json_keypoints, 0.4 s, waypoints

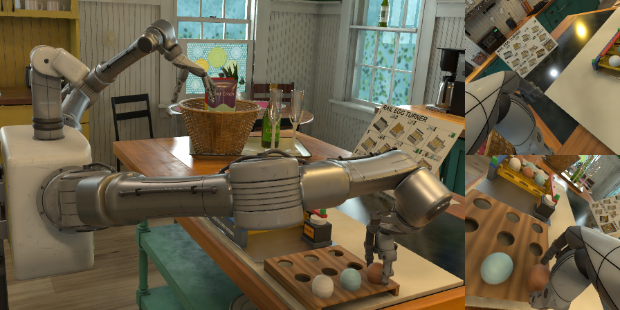R 644 -433 62, 0 0 -100, 33 95 0, 32, tips 13 17 134, 16 85 136, 7 47 80, -11 44 71. L 543 359 296, 0 0 -100, -94 34 0, 104, tips 9 10 133, 25 -112 135, 6 -113 135, -11 -113 131. Base. Camera -71 -1136 561, 44 86 -27, 89 -44 4
{"right": {"points": [644.2, -432.7, 181.9, 635.5, -457.6, 61.9, 652.4, -408.3, 61.8], "thumb": [13.1, 17.3, 134.1], "index": [16.5, 84.6, 135.8], "middle": [7.0, 46.7, 80.1], "ring": [-10.7, 43.7, 71.3]}, "left": {"points": [542.8, 359.6, 416.0, 484.5, 380.1, 296.0, 601.0, 338.3, 296.0], "thumb": [8.8, 10.0, 133.1], "index": [24.9, -112.4, 134.9], "middle": [6.5, -112.6, 135.3], "ring": [-11.3, -113.2, 131.3]}, "base": [0.0, 0.0, 0.000]}

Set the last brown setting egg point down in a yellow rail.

{"right": {"points": [644.4, -433.2, 182.0, 637.2, -453.5, 62.1, 651.0, -413.4, 62.0], "thumb": [14.4, 23.3, 134.1], "index": [16.5, 75.1, 135.8], "middle": [7.0, 46.7, 79.9], "ring": [-10.3, 43.3, 70.6]}, "left": {"points": [543.1, 359.5, 415.9, 484.8, 380.1, 295.9, 601.2, 338.3, 295.9]}}
